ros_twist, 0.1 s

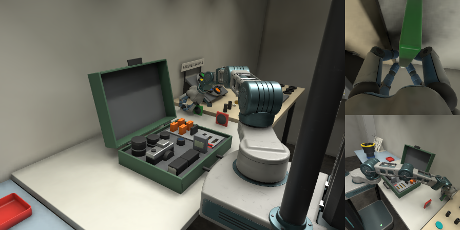R 673 -558 33, 65 -8 -75, 52 77 36, 32, tips 0 -26 157, 25 0 158, 0 26 157, -25 0 157. Base. Camera -91 680 563, 53 -76 -38, -81 -58 4

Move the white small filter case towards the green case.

twist: {linear: {x: 0.000, y: 0.000, z: 0.000}, angular: {x: 0.00, y: 0.00, z: 0.00}}
gripper: {position: 0.024}
thumb: {thumb_x: 0.000, thumb_y: 0.025, thumb_z: 0.000}
index: {index_x: -0.025, index_y: 0.000, index_z: 0.000}
middle: {middle_x: 0.000, middle_y: -0.020, middle_z: 0.000}
ring: {ring_x: 0.026, ring_y: 0.000, ring_z: 0.000}
cmd_vel: {linear: {x: 0.000, y: 0.000}, angular: {z: 0.00}}
